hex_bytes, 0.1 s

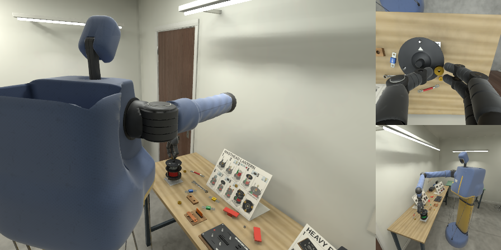R -89 743 1467, 0 100 1, -49 0 87, 23, tips 0 -24 177, 15 22 178, -15 22 178. Base. Camera 1780, 1 32 95, 100 -3 0

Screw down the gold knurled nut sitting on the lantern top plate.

7FC8068078007F95AAD58800800800800800800800800800800800800
